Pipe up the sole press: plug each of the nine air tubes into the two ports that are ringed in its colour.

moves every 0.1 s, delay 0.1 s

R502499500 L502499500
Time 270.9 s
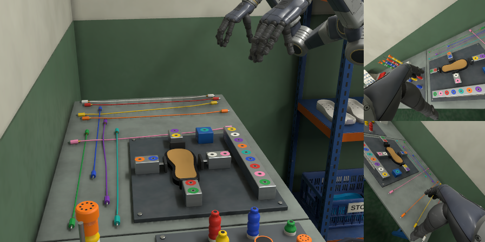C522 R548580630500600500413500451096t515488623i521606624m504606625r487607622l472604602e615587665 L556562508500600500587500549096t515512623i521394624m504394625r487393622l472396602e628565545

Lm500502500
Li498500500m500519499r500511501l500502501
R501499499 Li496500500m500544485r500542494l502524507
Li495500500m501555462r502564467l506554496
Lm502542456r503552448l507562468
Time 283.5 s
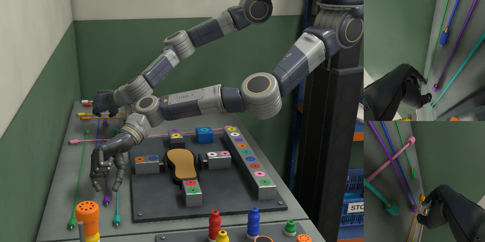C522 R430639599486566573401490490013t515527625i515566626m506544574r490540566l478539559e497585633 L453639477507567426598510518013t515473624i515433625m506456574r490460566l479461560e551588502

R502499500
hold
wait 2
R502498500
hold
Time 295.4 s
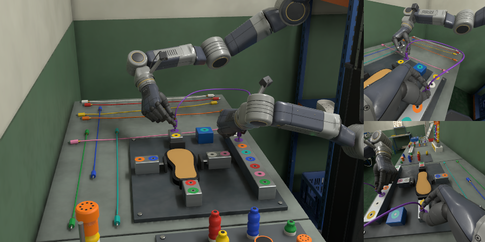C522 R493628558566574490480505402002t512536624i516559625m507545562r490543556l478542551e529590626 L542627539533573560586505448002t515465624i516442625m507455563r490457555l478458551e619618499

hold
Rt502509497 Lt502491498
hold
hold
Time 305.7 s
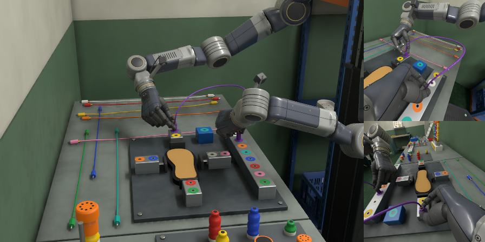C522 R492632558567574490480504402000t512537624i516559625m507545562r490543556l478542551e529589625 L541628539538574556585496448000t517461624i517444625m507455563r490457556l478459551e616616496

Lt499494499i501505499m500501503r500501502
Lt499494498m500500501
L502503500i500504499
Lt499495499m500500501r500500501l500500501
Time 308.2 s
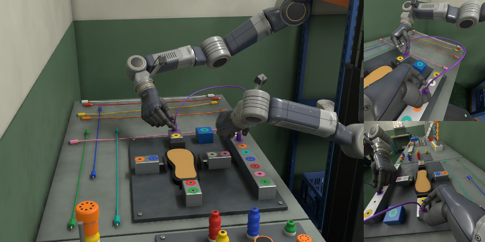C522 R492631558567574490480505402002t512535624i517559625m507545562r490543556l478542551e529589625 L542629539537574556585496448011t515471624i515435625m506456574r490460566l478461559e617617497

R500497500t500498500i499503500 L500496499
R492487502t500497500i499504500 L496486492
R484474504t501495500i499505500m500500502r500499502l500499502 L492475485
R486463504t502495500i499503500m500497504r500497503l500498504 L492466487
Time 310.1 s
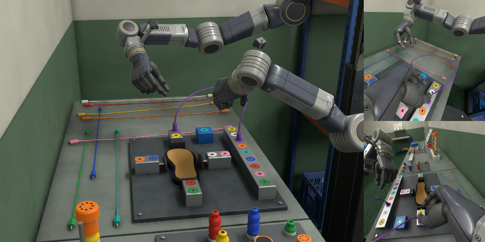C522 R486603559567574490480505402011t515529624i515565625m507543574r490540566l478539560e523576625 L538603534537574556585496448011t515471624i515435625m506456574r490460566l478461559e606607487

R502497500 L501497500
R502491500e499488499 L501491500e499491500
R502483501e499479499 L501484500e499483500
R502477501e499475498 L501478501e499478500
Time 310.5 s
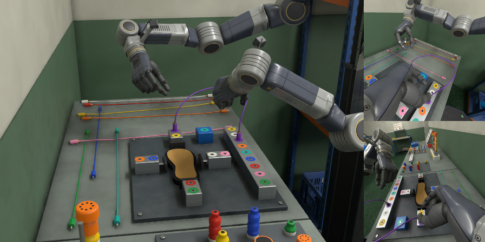C522 R486602559567574490480505402011t515529624i515565625m507543574r490540566l478539560e523575625 L538602534538574556585496448011t515471624i515435625m506456574r490460566l478461559e606605487

R502474500e499475497 L501474501e497476498
R502473500e498475497 L501473500e497476498
R502477500e499477497 L501477500e498478499
R501479500e499478497 L501479500e499479500
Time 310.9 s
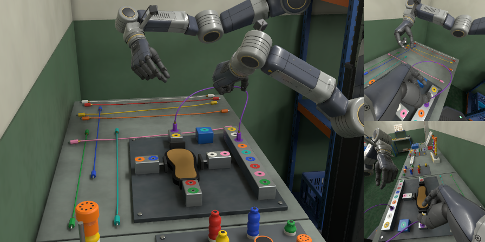C522 R486591559567574490480505402011t515529624i515565625m507543574r490540566l478539560e522565625 L538591534537574556585496448011t515471624i515435625m506456574r490460566l478461559e605595486

R501480500e499478497 L501480500e499480500
R502482501e499479497 L502482500e500481500
R502489501e500482497 L502488500e502484501
hold
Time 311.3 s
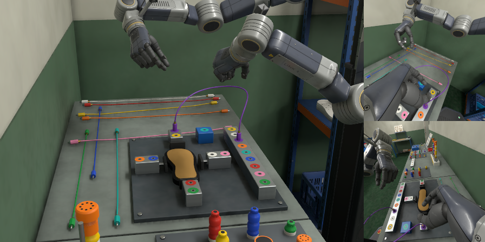C522 R486582559567574490480505402011t515529624i515565625m507543574r490540566l478539560e522556625 L538582534537574556585496448011t515471624i515435625m506456574r490460566l478461559e606586486

R502499500
hold
hold
hold
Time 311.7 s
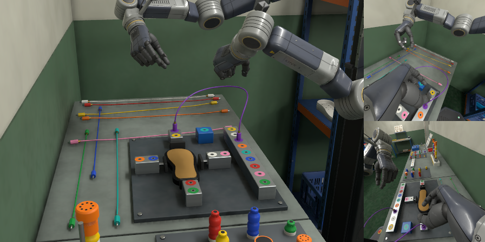C522 R486582559567574490480505402011t515529624i515565625m507543574r490540566l478539560e523554625 L538581534537574556585496448011t515471624i515435625m506456574r490460566l478461559e606585487

R504499500501505505500 L501499498496498503500
R506500500502511510500 L501499494491497506500
R509500501502514511500 L502500491489496508500
R510500500503515511500 L501500488489496508500
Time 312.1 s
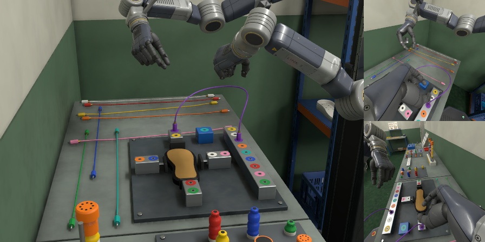C522 R487582559560579486472505404011t515529624i515565625m507543574r490540566l478539560e525559631 L538582532533579552587497450011t515471624i515435625m506456574r490460566l478461559e607585486

R510501498504514511500 L500501485489496507500
R511501497504514511500 L499502483489496507500
R511502497504514510500 L499502481489496507500
R512502497505514510500 L499502481489496507500
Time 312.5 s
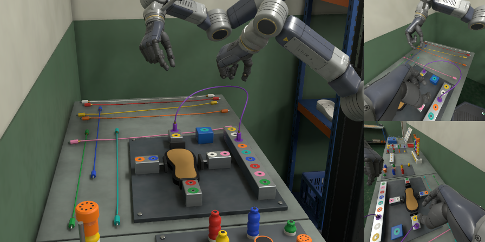C522 R490583558542588479451503413011t515529624i515565625m507543574r490540566l478539560e532568641 L537583526521589540590498457011t515471624i515435625m506456574r490460566l478461559e610584484

R513502497506514510500e508506510 L499502480489496507500
R514502496506513509500 L499503478488496506500
R514503496507513509500 L499504477488496506500
R514504495508514509500 L498504476489496506500
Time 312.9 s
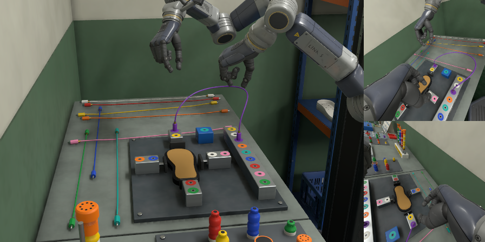C522 R494584557524595480434501425011t515529624i515565625m507543574r490540566l478539560e536572646 L536584516510597524593500462011t515471624i515435625m506456574r490460566l478461559e613584482

R514504495508514508500 L497504475489496506500
R514504495508514508500 L497504474488496506500
R514504494508514508500 L498504473487496506500e510498494
R515504494509514507500 L498504472488496505500e510499495
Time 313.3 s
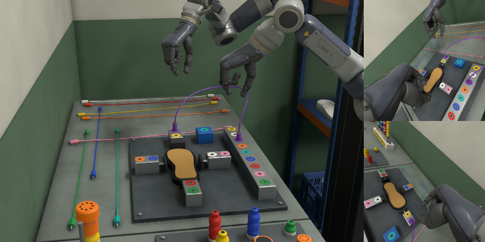C522 R499586555508599487419499441011t515529624i515565625m507543574r490540566l478539560e536573644 L534586504500600507595502468011t515471624i515435625m506456574r490460566l478461559e617585481

R515504494510514506500 L497505471488496505500e508501498
R515505494510514506500 L496505471488496505500e508502499
R515505494510514506500 L496505471488496505500e509502499
R515505494510514505500 L497506470488496505500
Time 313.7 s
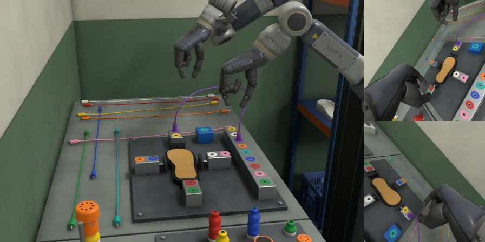C522 R506589553495600503408496461011t515529624i515565625m507543574r490540566l478539560e531570632 L532589489492599486596504474011t515471624i515435625m506456574r490460566l478461559e622585480

R516505494511514504500 L497506469487496505500
R516505494511514504500 L496506468487496504500
R514505494510512503500e495490467 L496505470489496504500
R514505492509509502500e485466471 L497505474490497504500
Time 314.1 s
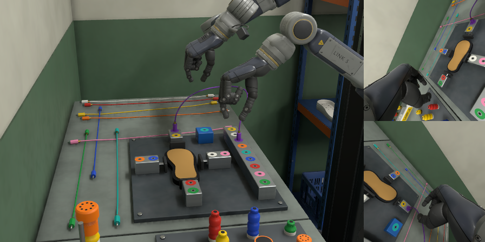C522 R511591551491598518402495479011t515529624i515565625m507543574r490540566l478539560e529568620 L530591476488595470597505478011t515471624i515435625m506456574r490460566l478461559e625587481

R514506494509510502500e476437473 L497505474490497503500
R513506497510513502500e482431466 L495506469489496503500
R514506496511515501500e495441458 L495507465487496504500
R516506493511515500500e507455452 L495507462487496504500
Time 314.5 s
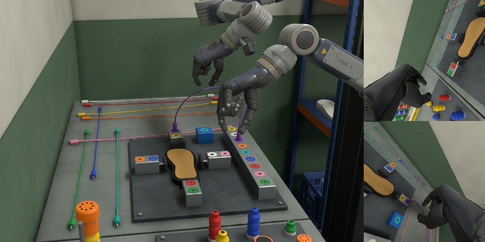C522 R517594549491594533400493494011t515529624i515565625m507543574r490540566l478539560e522547607 L528594462486588455598507482011t515471624i515435625m506456574r490460566l478461559e628587481

R518507492511514500500e514466454 L495507461487496504500
R519508493511514499500e519475456 L494508459487496503500
R519508493510514499500e522483458 L493509457488496503500
R519509493509513498500e525488461 L493509455488497503500
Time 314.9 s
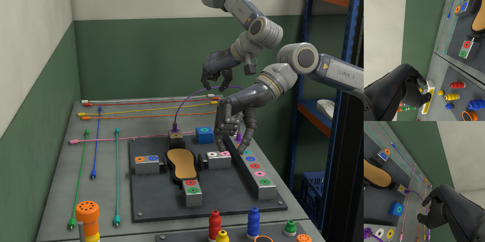C522 R526597546501586552402491518011t515529624i515565625m507543574r490540566l478539560e531529582 L526598441485575436599509488011t515471624i515435625m506456574r490460566l478461559e630587481

R520511493508510498500e525495466 L493511454490497503500
R520512494504505499500e520500475 L493512454
R518512496e513502485 L494511463498500501500
R509507499e507501492 L497505481
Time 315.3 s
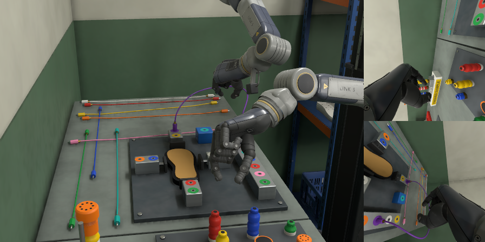C522 R534602543509580559405490528011t515529624i515565625m507543574r490540566l478539560e538527573 L523602422486568428599510490011t515471624i515435625m506456574r490460566l478461559e628585478

R503502502500500500500e503502496
hold
hold
R500499501
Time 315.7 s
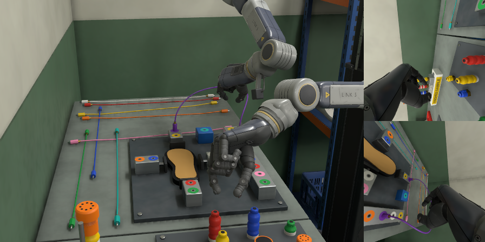C522 R536604542509580559405490528011t515529624i515565625m507543574r490540566l478539560e540528571 L522604417485567427599510489011t515471624i515435625m506456574r490460566l478461559e627583476

hold
R499499501 L500499501
R499499501
L500498502
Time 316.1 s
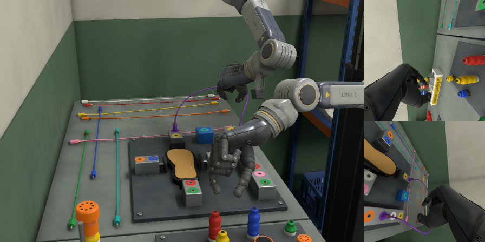C522 R536603542509580559405490528011t515529624i515565625m507543574r490540566l478539560e540528571 L522604417485567427599510489011t515471624i515435625m506456574r490460566l478461559e627583476

hold
hold
hold
B501500494
B504500482
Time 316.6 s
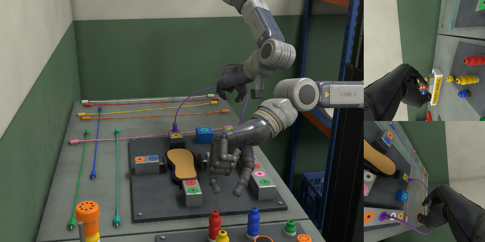C522 R535603542509580559405490528011t515529624i515565625m507543574r490540566l478539560e540528571 L522604417485567427599510489011t515471624i515435625m506456574r490460566l478461559e627583476

B508500467
B512500453
B515499442
R499500502 B517499434
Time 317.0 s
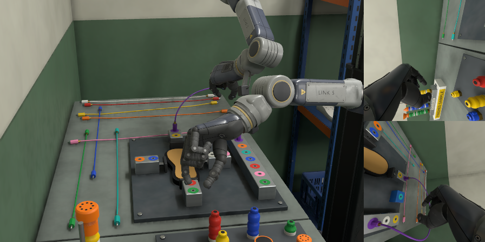C522 R529603550514580558408490537011t515529624i515565625m507543574r490540566l478539560e536528578 L505604427478567429597510480011t515471624i515435625m506456574r490460566l478461559e614583476

B517499430
B517499429
B517499431
B516499437
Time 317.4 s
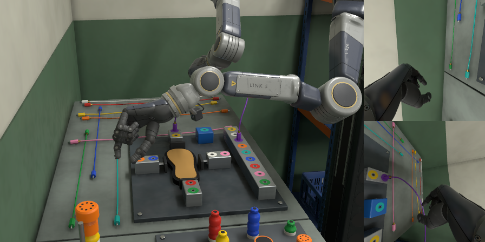C522 R517604570526580554417490555011t515529624i515565625m507543574r490540566l478539560e530528596 L467604455464567435591510460011t515471624i515435625m506456574r490460566l478461559e585583480

B513500446
B510500457
B507500470
B504500486
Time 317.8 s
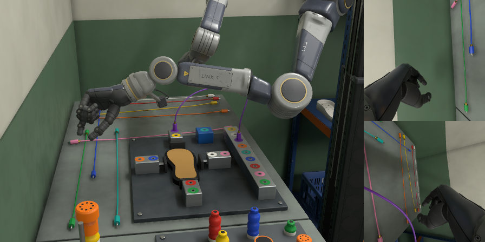C522 R510604589536580548429490569011t515529624i515565625m507543574r490540566l478539560e528528613 L440604485453567442583510445011t515471624i515435625m506456574r490460566l478461559e560583488

hold
B500500499
L501499501500500500500 B500500497
B501500494
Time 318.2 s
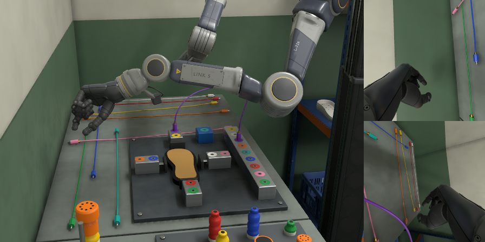C522 R510603590536580548430490570011t515529624i515565625m507543574r490540566l478539560e528528614 L439604487452567443582510444011t515471624i515435625m506456574r490460566l478461559e559583489

B502500493
B503500491
B503500490
B503500489
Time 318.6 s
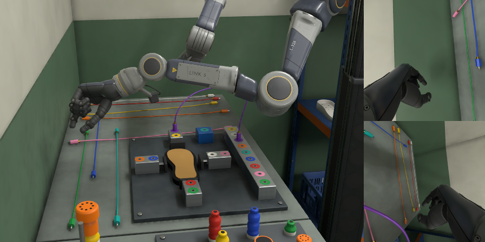C522 R509603593537580547431490572011t515529624i515565625m507543574r490540566l478539560e528528616 L436604491451567444581510442011t515471624i515435625m506456574r490460566l478461559e556583490

B503500488
B503500486
B503500485
B504500485
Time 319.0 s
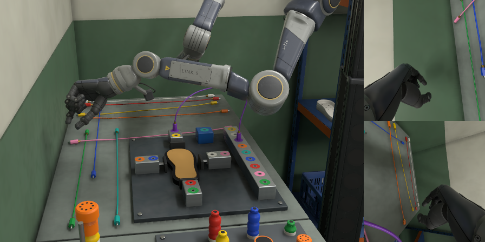C522 R509603597539580545434490574011t515529624i515565625m507543574r490540566l478539560e528528619 L431604498449567446578510439011t515471624i515435625m506456574r490460566l478461559e552583493

B504500484
B504500483
B504500483
B505500483
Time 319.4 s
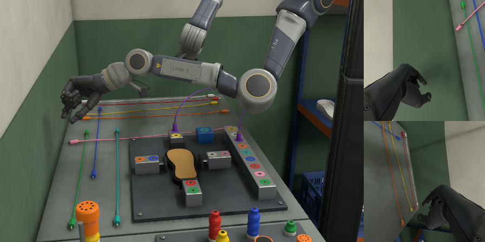C522 R508603602541580543438490578011t515529624i515565625m507543574r490540566l478539560e528528624 L426604507447567448575510435011t515471624i515435625m506456574r490460566l478461559e546583496

B504500483
B504500483
B504500483
B504500483
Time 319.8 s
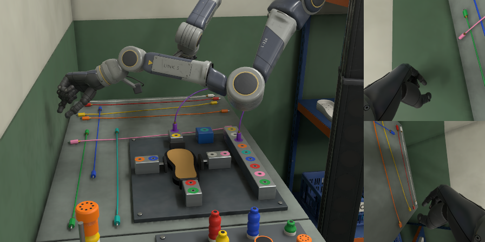C522 R507603608543580541442490581011t515529624i515565625m507543574r490540566l478539560e529528628 L420604518444567451572510431011t515471624i515435625m506456574r490460566l478461559e540583500

B504500484
B504500485
B504500486
B503500487
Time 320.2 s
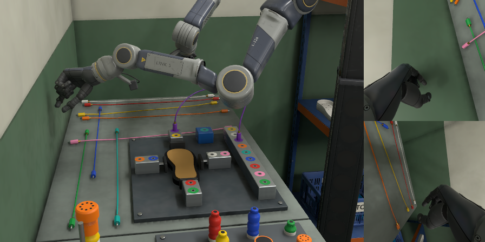C522 R507603614545580539446490584011t515529624i515565625m507543574r490540566l478539560e530528633 L416604528442567454568510428011t515471624i515435625m506456574r490460566l478461559e534583504

B503500488
B503500489
B502500491
B502500492
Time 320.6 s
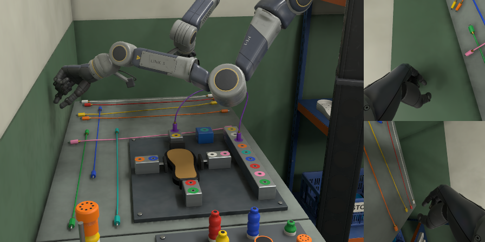C522 R507603618547580537449490586011t515529624i515565625m507543574r490540566l478539560e530528636 L412604535440567456566510425011t515471624i515435625m506456574r490460566l478461559e530583507

B501500494
B501500495
hold
hold
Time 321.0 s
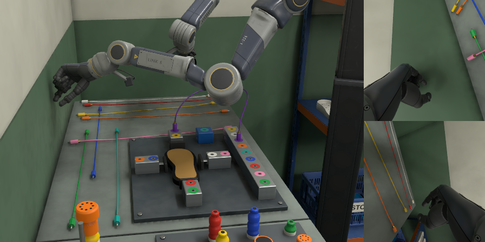C522 R507603620547580536451490587011t515529624i515565625m507543574r490540566l478539560e531528638 L411604540439567458564510424011t515471624i515435625m506456574r490460566l478461559e527583509

B500500499
B501500498
B501500496
B501500495
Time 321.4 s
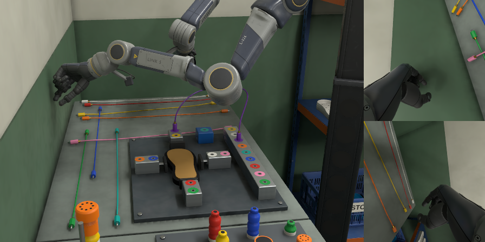C522 R507603620547580536451490587011t515529624i515565625m507543574r490540566l478539560e531528638 L411604540439567458564510424011t515471624i515435625m506456574r490460566l478461559e527583510

B502500493
B502500493
B502500492
B502500492
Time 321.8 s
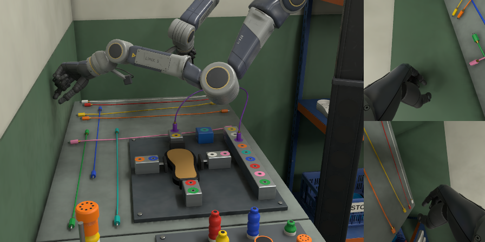C522 R507603623548580535453490588011t515529624i515565625m507543574r490540566l478539560e531528640 L409604544438567459562510422011t515471624i515435625m506456574r490460566l478461559e525583511

B502500492
B502500493
B501500494
Li500499500 B501500495
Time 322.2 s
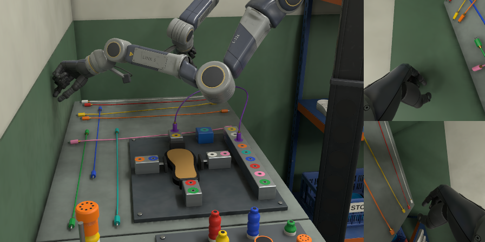C522 R508603626549580534455490589011t515529624i515565625m507543574r490540566l478539560e532528642 L407604550437567461560510421010t515471624i515436625m506456574r490460566l478461559e522583514

B501500496
hold
Li499498501
Li499497501
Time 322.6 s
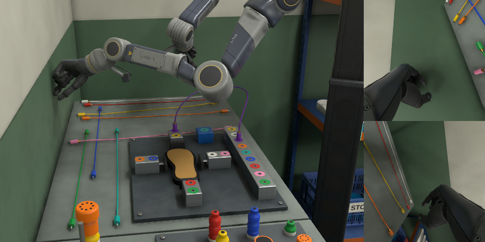C522 R508603627549580533456490589011t515529624i515565625m507543574r490540566l478539560e532528643 L407604552437567461560510420010t515471624i515436625m506456574r490460566l478461559e522583515

hold
L501499500
Li499496500
hold
Li499496501
hold
hold
Li499496501
L501499501
Li499495500
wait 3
Li499495501
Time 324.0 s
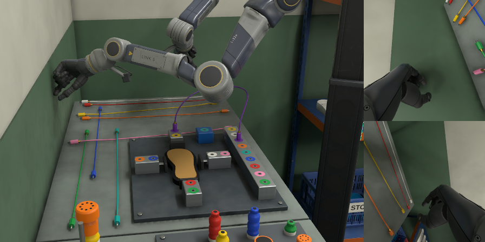C522 R508603627549580533456490589011t515529624i515565625m507543574r490540566l478539560e532528643 L407604552437567461560510420011t515471624i515435625m506456574r490460566l478461559e522583515

hold
L501499500
hold
hold
Li500496501
hold
L501499501
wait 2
L513499502i499497501
L525499504
L531500504i500502500
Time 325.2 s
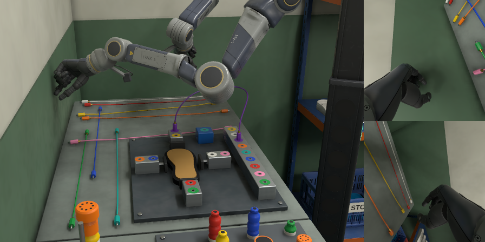C522 R508603627549580533456490589011t515529624i515565625m507543574r490540566l478539560e532528643 L409604552437567461559510420013t515471624i515432626m506456574r490460566l478461559e523584514

L529499504i500503499
L518499503i500503499
hold
hold
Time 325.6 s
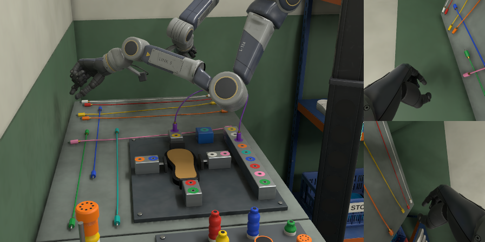C522 R508603627549580533456490589011t515529624i515565625m507543574r490540566l478539560e532528643 L420604554437567461560510420011t515472624i515434625m506456574r490460566l478461559e532590515

hold
B500500499
B502500492
B505500479
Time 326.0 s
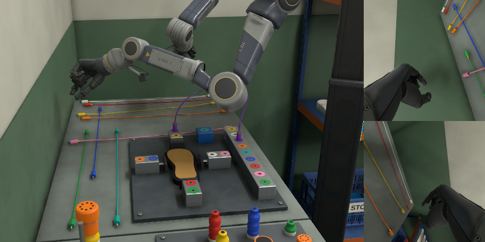C522 R508603627549580533456490589011t515529624i515565625m507543574r490540566l478539560e532528643 L419604554437567461560510420011t515472624i515434625m506456574r490460566l478461559e531590515

B509500463
B512500450
B515500440
B517500433
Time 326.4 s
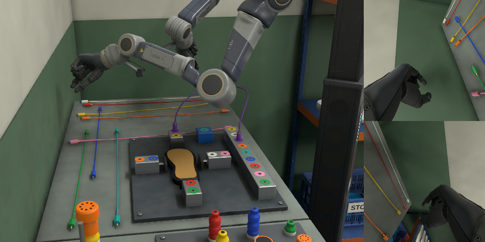C522 R510603640553580527468490594011t515529624i515565625m507543574r490540566l478539560e537528655 L413604579432567470549510413011t515472624i515434625m506456574r490460566l478461559e517590529

B517500430
B517499430
B516499434
B514500442
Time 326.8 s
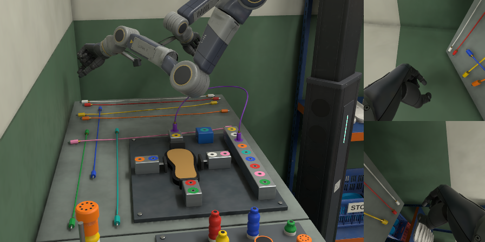C522 R516603660557580517486490598011t515529624i515565625m507543574r490540566l478539560e545528668 L410604618428567482532510406011t515472624i515434625m506456574r490460566l478461559e505590547

B511500452
B508500465
B505500479
hold
